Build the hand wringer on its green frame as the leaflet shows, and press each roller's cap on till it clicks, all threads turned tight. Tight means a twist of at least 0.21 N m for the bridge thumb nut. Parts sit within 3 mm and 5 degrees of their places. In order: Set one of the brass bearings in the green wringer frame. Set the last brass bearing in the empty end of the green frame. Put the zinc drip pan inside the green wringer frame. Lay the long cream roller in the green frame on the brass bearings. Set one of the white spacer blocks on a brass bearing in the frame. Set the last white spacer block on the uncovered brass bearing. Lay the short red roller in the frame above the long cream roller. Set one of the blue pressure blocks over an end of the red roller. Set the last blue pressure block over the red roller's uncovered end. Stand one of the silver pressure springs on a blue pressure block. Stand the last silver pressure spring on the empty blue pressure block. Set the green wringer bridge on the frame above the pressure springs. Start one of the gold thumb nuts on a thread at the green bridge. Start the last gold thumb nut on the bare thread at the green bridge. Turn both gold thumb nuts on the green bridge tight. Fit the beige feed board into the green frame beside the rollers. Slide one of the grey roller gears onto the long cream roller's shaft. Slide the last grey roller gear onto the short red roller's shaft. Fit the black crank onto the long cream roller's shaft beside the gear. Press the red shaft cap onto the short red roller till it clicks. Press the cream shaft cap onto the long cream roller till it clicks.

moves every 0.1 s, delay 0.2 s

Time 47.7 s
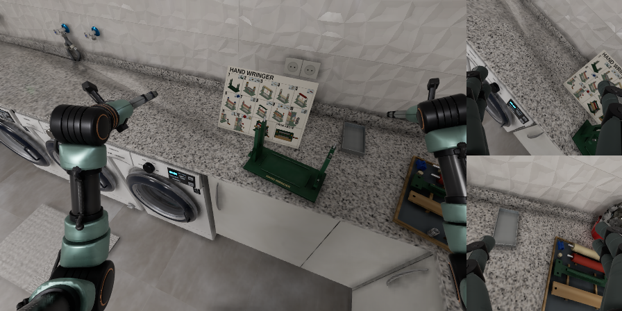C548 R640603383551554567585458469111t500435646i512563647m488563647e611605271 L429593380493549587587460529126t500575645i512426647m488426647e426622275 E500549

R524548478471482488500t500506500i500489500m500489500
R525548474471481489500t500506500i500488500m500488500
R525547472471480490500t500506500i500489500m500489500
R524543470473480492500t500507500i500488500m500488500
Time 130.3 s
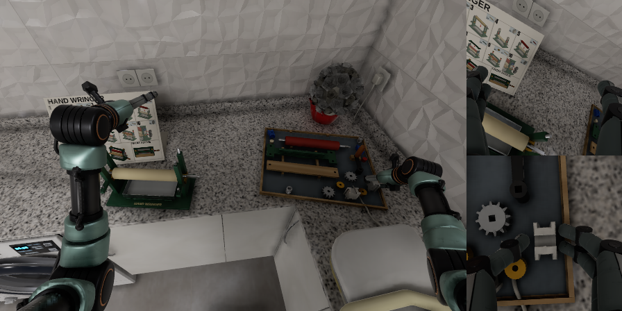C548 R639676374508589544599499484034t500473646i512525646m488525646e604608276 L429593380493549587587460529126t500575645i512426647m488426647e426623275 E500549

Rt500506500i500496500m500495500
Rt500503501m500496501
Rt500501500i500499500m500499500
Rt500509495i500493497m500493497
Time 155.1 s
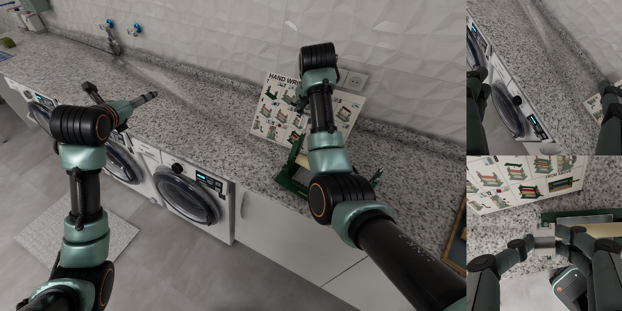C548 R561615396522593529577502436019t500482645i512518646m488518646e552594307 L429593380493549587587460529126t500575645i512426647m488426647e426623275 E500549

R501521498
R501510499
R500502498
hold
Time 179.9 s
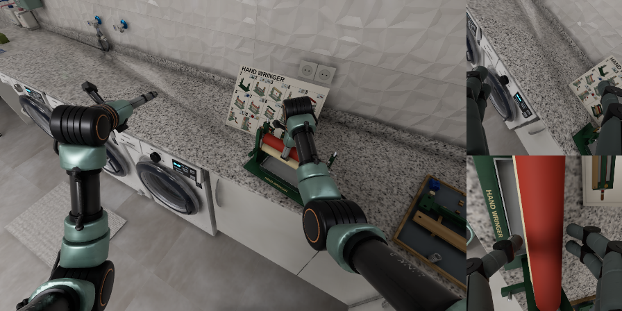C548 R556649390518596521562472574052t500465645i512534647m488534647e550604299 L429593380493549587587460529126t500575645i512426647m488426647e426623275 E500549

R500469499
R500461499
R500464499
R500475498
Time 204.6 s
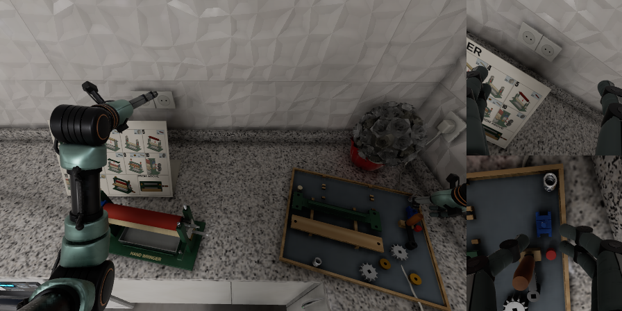C548 R662670342509596526595500468035t500473645i512526647m488525647e622600257 L429593380493549587587460529126t500575645i512426647m488426647e426623276 E500549

R499522506
R499518504
R500509501
hold
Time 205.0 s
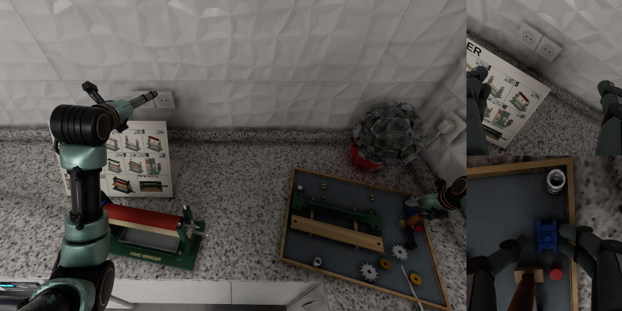C548 R663680345508596526595500468035t500473645i512526647m488525647e616603264 L429593380493549587587460529126t500575645i512426647m488426647e426622275 E500549

hold
hold
hold
hold
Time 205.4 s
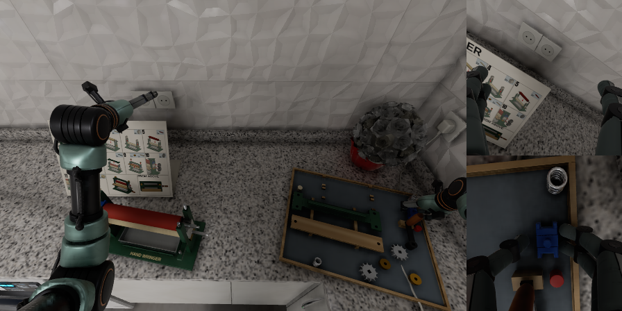C548 R663681345509596526595500468035t500473645i512526647m488525647e616603265 L429593380493549587587460529126t500575645i512426647m488426647e426623275 E500549

hold
R500498500
hold
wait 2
R499498498t500508500i500492500m500491500
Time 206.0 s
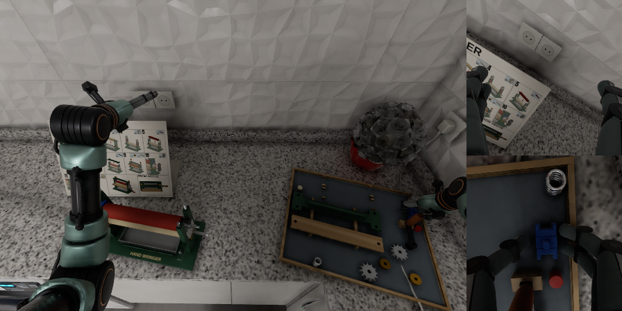C548 R663681345509596526595500468035t500473645i512526647m488525647e616603266 L429593380493549587587460529126t500575645i512426647m488426647e426623275 E500549

Rt500502500i500499500m500498500
Rt500508498i500493498m500493498
Rt500504500i500495500m500494500
Ri500496500m500495500
Rt500498501i500501501m500501501
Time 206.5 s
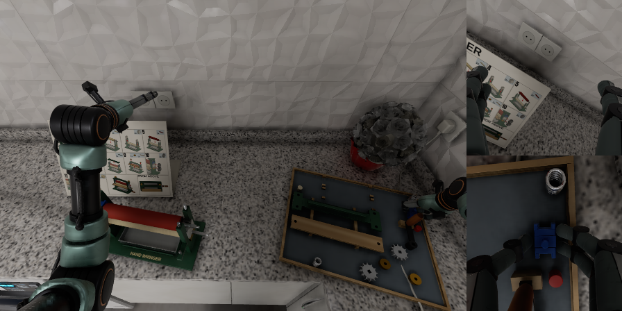C548 R663681345509596526595500468023t500480644i512520646m488519646e616603265 L429593380493549587587460529126t500575645i512426647m488426647e426623275 E500549

Rt500507497i500496498m500496498
Rt500515494i500490496m500489496
Rt500520491i500485494m500485494
Rt500518492i500486495
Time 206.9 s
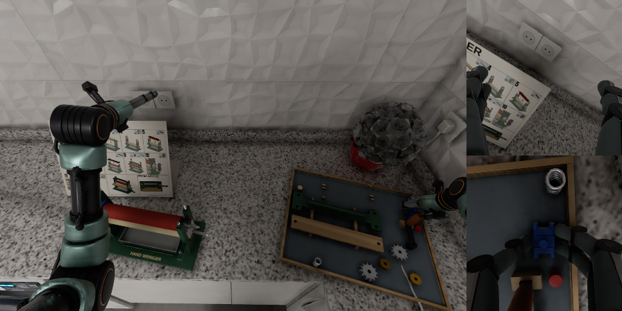C548 R663681345509596526595500468021t500481644i512519646m488518646e616603265 L429593380493549587587460529126t500575645i512426647m488426647e426623275 E500549

R499494499t500519492i500485495m500484494
R498485499t500518493
R499475500
R498465502501500500500
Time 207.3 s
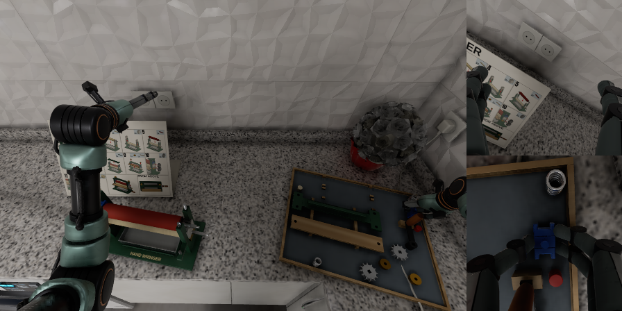C548 R663677345509596526595500468019t500482644i512519646m488518646e617602264 L429593380493549587587460529126t500575645i512426647m488426647e426622275 E500549

R496460509503499500500
R493457519506497499500
R492463524507497499500
R493473521506497499500
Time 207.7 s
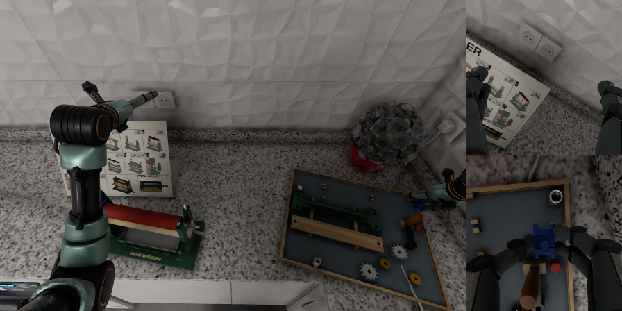C548 R661661351509594532595501470019t500482644i512518646m488518646e621599261 L429593380493549587587460529126t500575645i512426647m488426647e426623275 E500549

R495485512
R497493504
R498497500501500500500
hold
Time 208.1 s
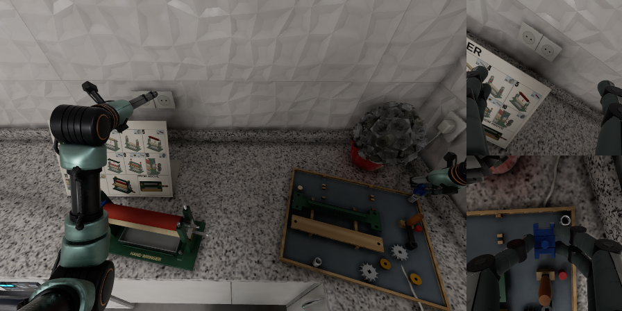C548 R660656356509593535596501472019t500482644i512518646m488518646e621598263 L429593380493549587587460529126t500575645i512426647m488426647e426622275 E500549

hold
B498501502
B491504507
R499498498 B480509514
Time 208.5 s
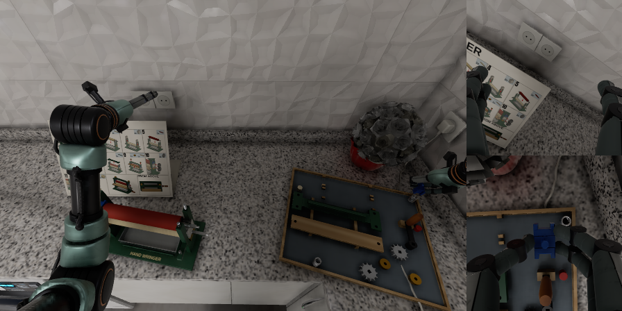C548 R660657356509593536596502472019t500482644i512518646m488518646e621598262 L429593380493549587587460529126t500575645i512426647m488426647e426622275 E500549

B468513522
B459517529
B451520536
B445523540
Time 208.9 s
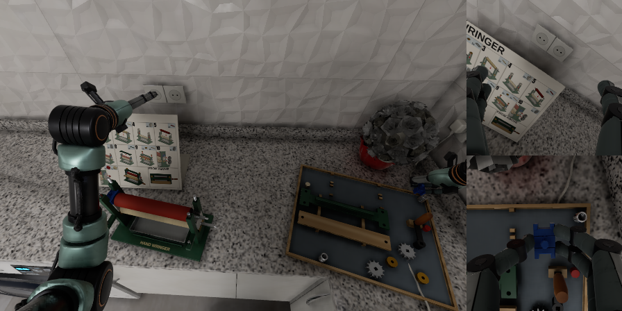C548 R659656355509593536596502472019t500482644i512518646m488518646e623597261 L428593379493549587587460529126t500575645i512426647m488426647e426622277 E500549

B440524543
B436526546
B435526547
B438525545
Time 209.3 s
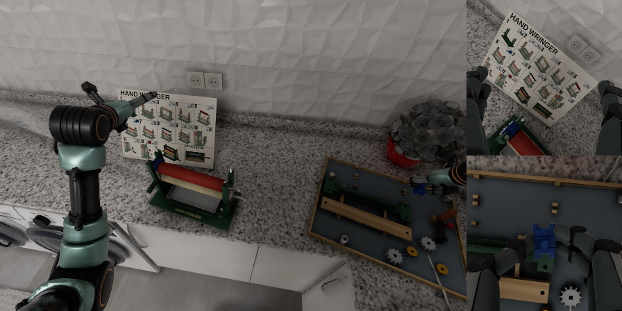C548 R660657356509593536596502472019t500482644i512518646m488518646e624597263 L429593380493549587587460529126t500575645i512426647m488426647e428622279 E500549

B439524545
B445522541
B451520536
B460517530
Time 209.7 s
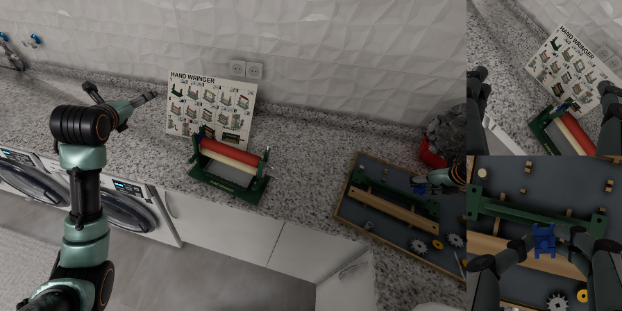C548 R660656356509593536596501472019t500482644i512518646m488518646e624598264 L429593380493549587587460529126t500575645i512426647m488426647e428623280 E500549

Rm500483493 B469513523
B480509515
B491504507
hold
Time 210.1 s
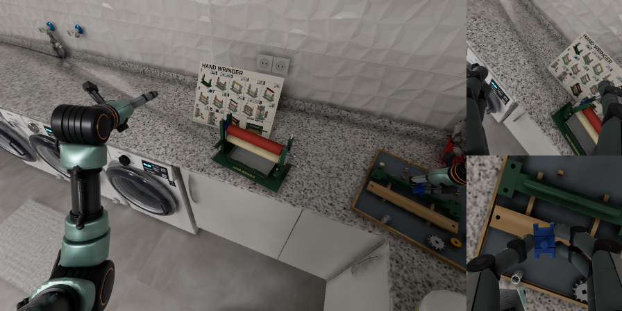C548 R660656357509593536596502472019t500482644i512518646m488518646e622598265 L429593381493549587587460529126t500575645i512426647m488426647e427623278 E500549

hold
hold
R499498498
Rt500519492i500486496
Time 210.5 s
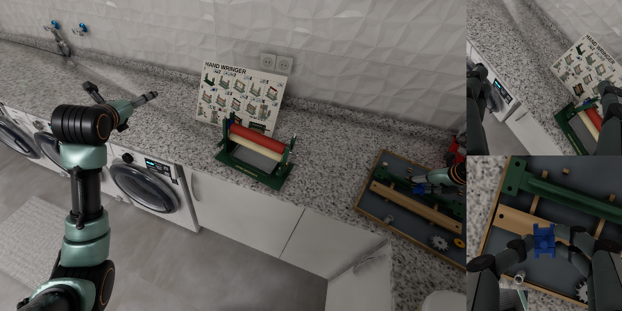C548 R660657356509593536596502472019t500482644i512518646m488518646e621598262 L429593380493549587587460529126t500575645i512426647m488426647e425622274 E500549

hold
hold
hold
hold
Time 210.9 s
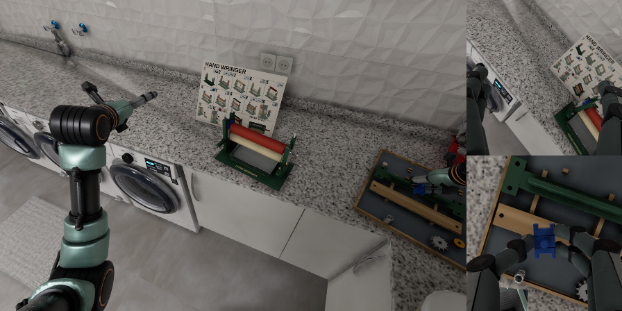C548 R660656356509593536596502472019t500482644i512518646m488518646e622598263 L429593380493549587587460529126t500575645i512426647m488426647e426623276 E500549

hold
R490498504
R479497510500501501500
R462497520499501502500
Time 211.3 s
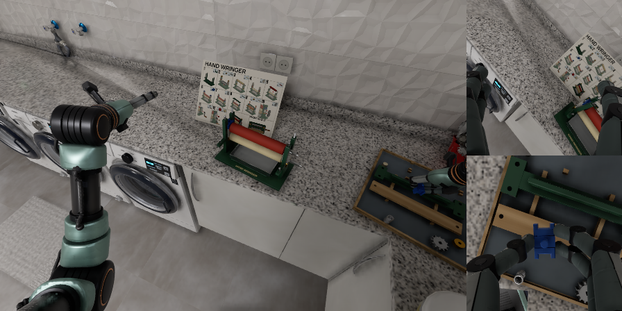C548 R659657357509593536596502472019t500482644i512518646m488518646e621598263 L429593380493549587587460529126t500575645i512426647m488426647e426622275 E500549

R449496529499502503500
R441495534499502503500
R441492534499502502500
R440487533499503502500
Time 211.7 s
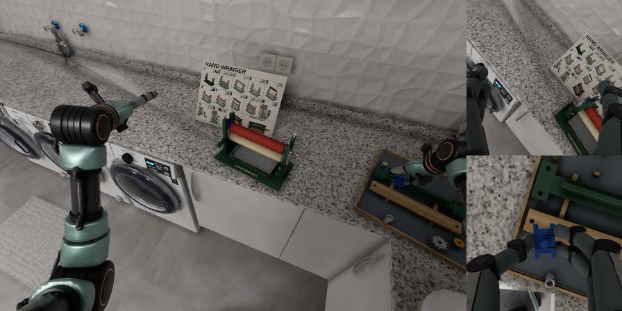C548 R637655370506594534595505469019t500482644i512518646m488518646e612604272 L429593380493549587587460529126t500575645i512426647m488426647e426622275 E500549

R442483530500503501500
R442479528500503501500
R442476526500503501500
R444472524501504501500
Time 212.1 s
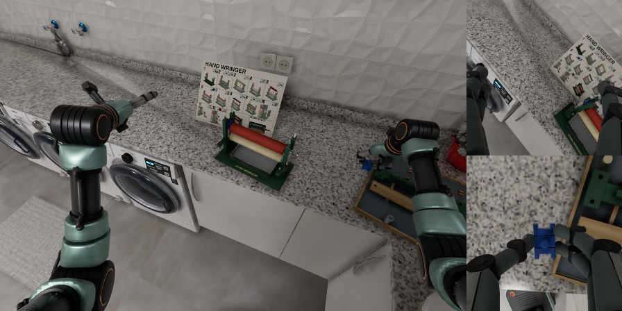C548 R613648383506594533593507465019t500482644i512518646m488518646e596607284 L429593380493549587587460529126t500575645i512426647m488426647e426623275 E500549

R443470523501504500500
R443468520500505500500
R443467516500505500500
R442466512500506500500
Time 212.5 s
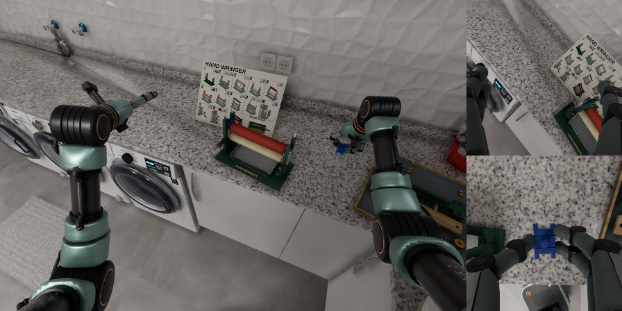C548 R593638391507594533591507460019t500482644i512518646m488518646e580606295 L429593380493549587587460529126t500575645i512426647m488426647e426623275 E500549

R442466508499506499500
R442469502498506499500
R443476497497507499500
R450493491495506498500
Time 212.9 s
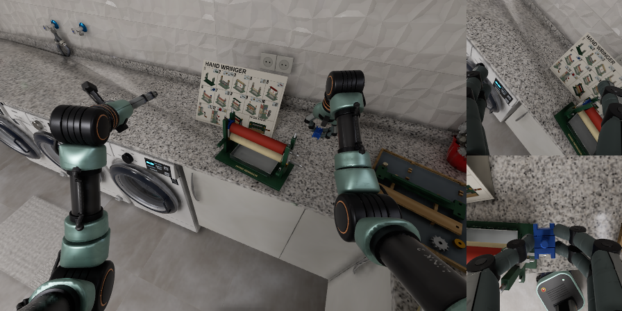C548 R566623395511594531587506451019t500482644i512518646m488518646e562600303 L429593380493549587587460529126t500575645i512426647m488426647e426623275 E500549

R462511488493505498500
R479521490
R493521495498501500500
R502513498
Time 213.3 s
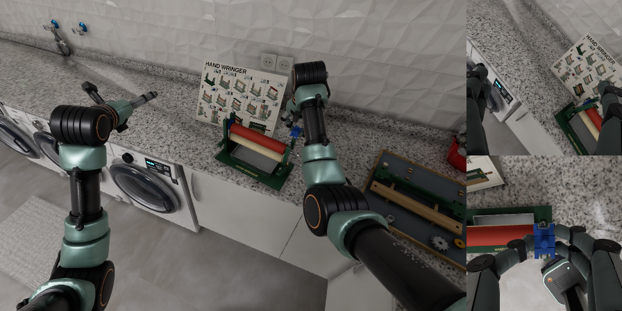C548 R553627392515596524584500446019t500482644i512518646m488518646e549599303 L429593380493549587587460529126t500575645i512426647m488426647e427623275 E500549

hold
hold
hold
R500499498
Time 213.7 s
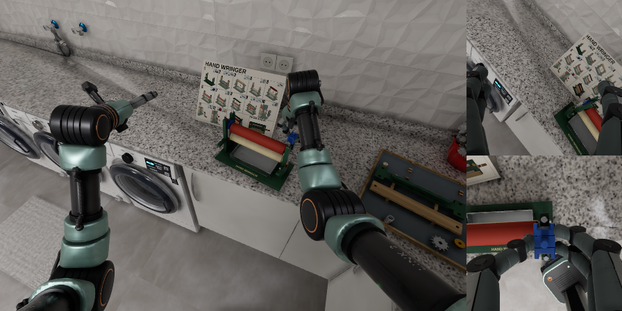C548 R553630392515596523584500446019t500482644i512518646m488518646e549600302 L429593380493549587587460529126t500575645i512426647m488426647e426623275 E500549

R500502498501499500500
R501504498502498500500
R501505498502498499500
R501505498
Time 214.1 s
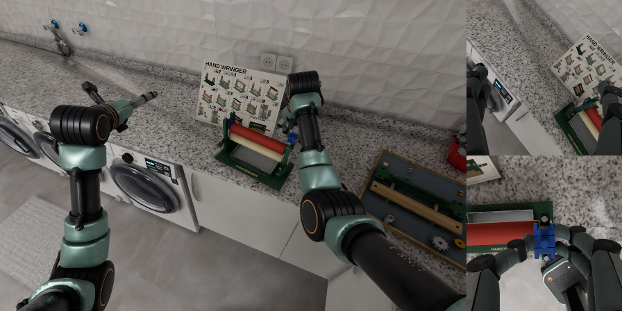C548 R553631391515596524585501447019t500482644i512518646m488518646e549601302 L429593380493549587587460529126t500575645i512426647m488426647e426623275 E500549

R500504498
R500504498
R500503499
hold
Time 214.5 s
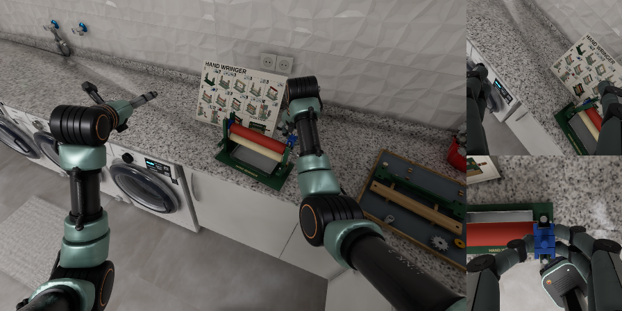C548 R553633391516595525585500447019t500482644i512518646m488518646e549602301 L429593380493549587587460529126t500575645i512426647m488426647e426623275 E500549

hold
hold
R500503498
R500509498
R500513499
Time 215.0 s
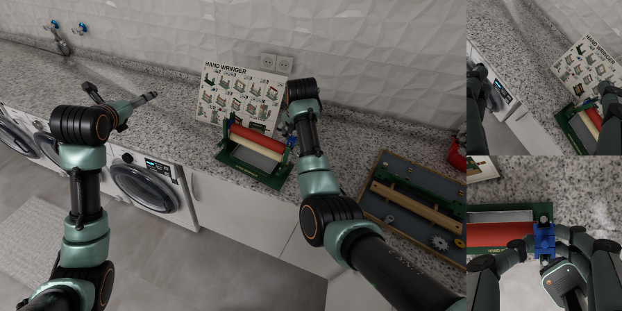C548 R553634391515595525585500447019t500482644i512518647m488518646e549603300 L429593380493549587587460529126t500575645i512426647m488426647e426623275 E500549

R500514499
R500511499
R500507498
R500503499
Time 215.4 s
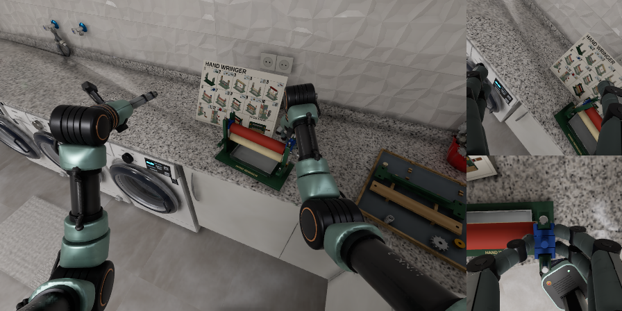C548 R553640391516596525585500447019t500482644i512518647m488518646e549604299 L429593380493549587587460529126t500575645i512426647m488426647e426623275 E500549

R500501499
hold
hold
Rt500510497i500493498m500491497
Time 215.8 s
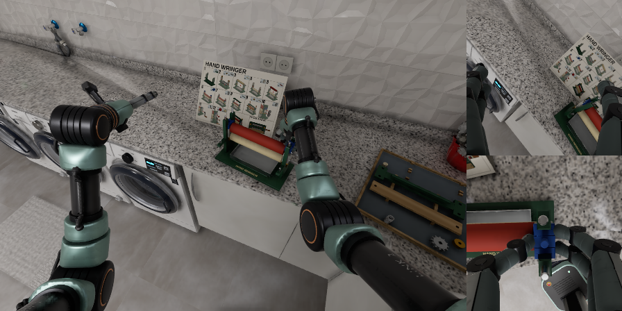C548 R553641391516595525585500447019t500482644i512518647m488518646e549604299 L429593380493549587587460529126t500575645i512426647m488426647e426623275 E500549

Rt500501500i500499500m500499500
Rt500499500i500501500m500501500
Rt500498500i500503500m500503500
Rt500497500i500504500m500504500
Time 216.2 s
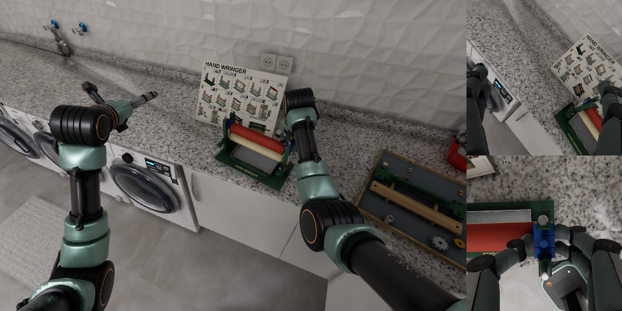C548 R553641391515595525585500447022t500480645i512520647m488519646e549604299 L429593380493549587587460529126t500575645i512426647m488426647e426623275 E500549

hold
hold
Rt500498500i500502500m500502500
Rt500498500
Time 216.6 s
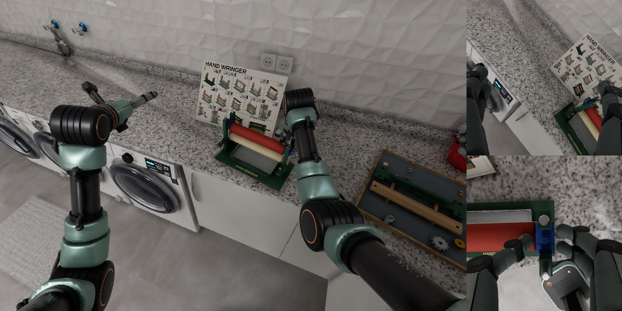C548 R553641391515595525585500448030t500476645i512524647m488524646e549604299 L429593380493549587587460529126t500575645i512426647m488426647e426623275 E500549

Rt500498500
Rt500498500m500501500
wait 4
R501499498
hold
hold
hold
R501492498
R501484498
R501472499
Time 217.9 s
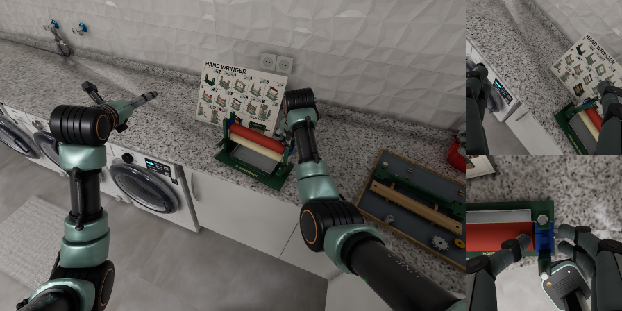C548 R553641391515596525585500447033t500475645i512524647m488524647e549604299 L429593380493549587587460529126t500575645i512426647m488426647e426623275 E500549

R500464499
R500467499
R500478499
R500488499
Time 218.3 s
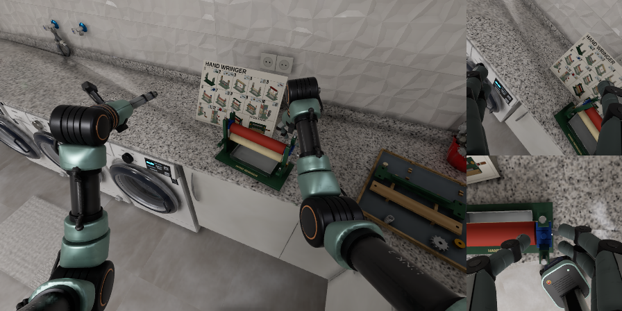C548 R553630391515595526585500448033t500475645i512524647m488524647e549601302 L429593380493549587587460529126t500575645i512426647m488426647e426623275 E500549

hold
hold
hold
R507499495499495500500t500501500i500497499m500499500
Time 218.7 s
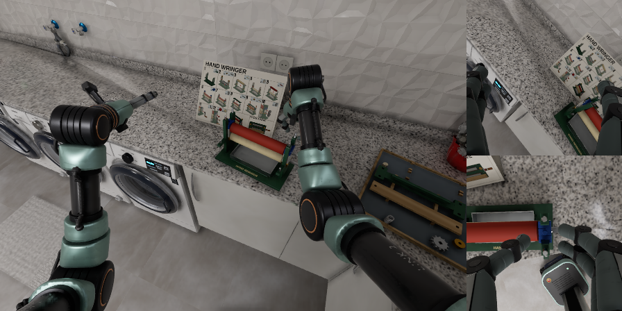C548 R553626391515595525585500447033t500475645i512524647m488524647e549600302 L429593380493549587587460529126t500575645i512426647m488426647e426623275 E500549

R514500490497489500500t500506499i500494499m500495499
R527505485495481500500t500502500i500497500m500498500
R537511483493474499500t500507498i500494498m500494498
R543516481492470498500t500498501i500502501m500501501
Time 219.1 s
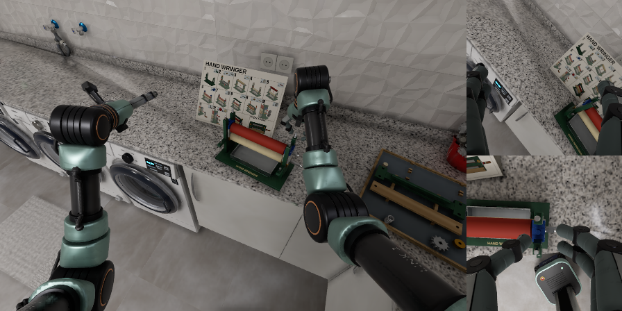C548 R558626388512596524592498461026t500478645i512521646m488522646e554602301 L429593380493549587587460529126t500575645i512426647m488426647e427623275 E500549

R543519480493469498500
R540519480494470499500i500504501m500503501
R540519478494468499500
R538518478495468499500
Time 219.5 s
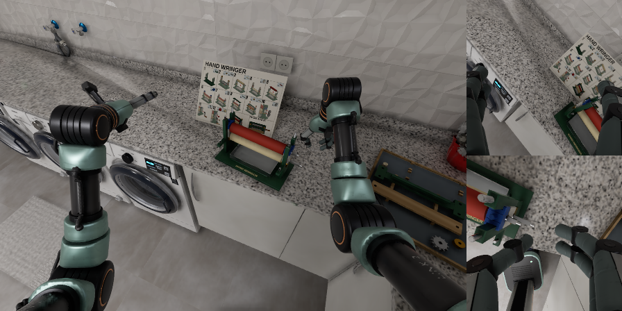C548 R577635379504598517599494509029t500476646i512522647m488522647e569607296 L429593380493549587587460529126t500575645i512426647m488426647e426623275 E500549

R539518477495468499500
R540518477495468499500
R539518476496468499500
R539518475497468499500
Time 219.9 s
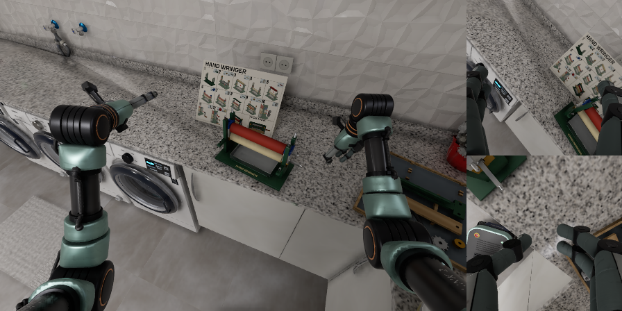C548 R591642371500599511587495548030t500476646i512523647m488523647e584610290 L429593380493549587587460529126t500575645i512426647m488426647e426623275 E500549

R539517474497468499500
R538516475497469500500
R538516474497468500500
R539516473498467500500
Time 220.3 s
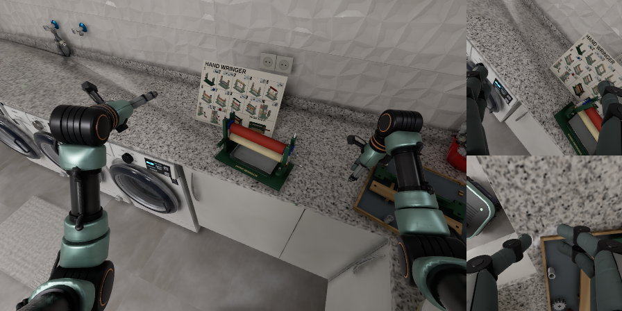C548 R609651360496600505552498585030t500476646i512523647m488523647e597610281 L429593380493549587587460529126t500575645i512426647m488426647e426623275 E500549

R538515473499468500500
R537515473499468500500
R538515472499467500500
R537514472499468500500
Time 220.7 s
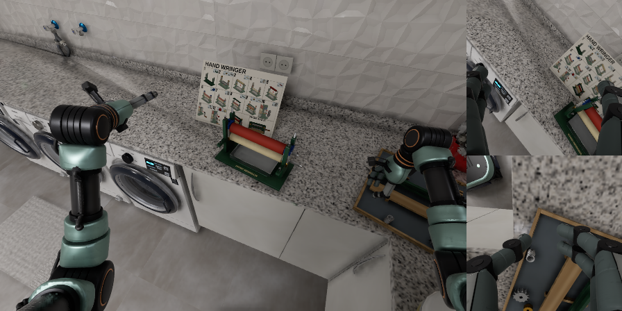C548 R623657350495600501514499599030t500476646i512523647m488523647e608607272 L429593380493549587587460529126t500575645i512426647m488426647e426623275 E500549

R535513473500470500500
R527510478500477499500
R517506485500484499500
R507502493500492500500
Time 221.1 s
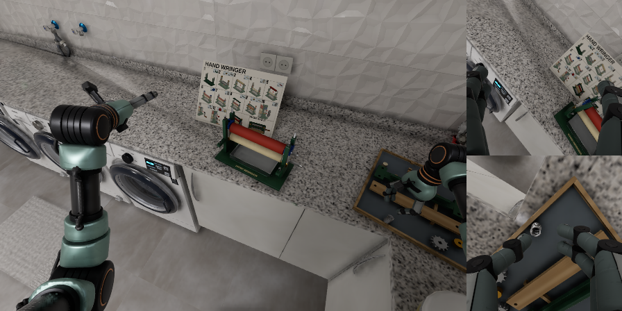C548 R637663340495600499474500596030t500476646i512523647m488523647e615604265 L429593380493549587587460529126t500575645i512426647m488426647e426623275 E500549

hold
R499498499
hold
R499500498
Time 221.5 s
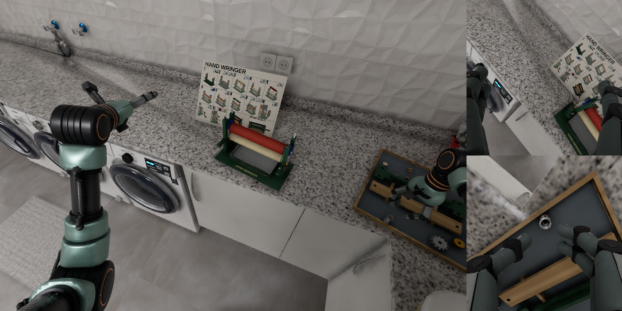C548 R640664339495600498467500594030t500476646i512523647m488523647e616603264 L429593380493549587587460529126t500575645i512426647m488426647e426623275 E500549

R498508498
R498517498500500499500
R497525498
R497526498
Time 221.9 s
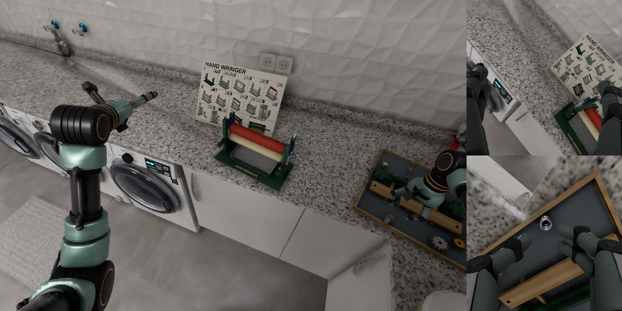C548 R639669338495600498467500594030t500476646i512523647m488523647e615604265 L429593380493549587587460529126t500575645i512426647m488426647e426623275 E500549

R497523499
R499517499
R499509499
hold
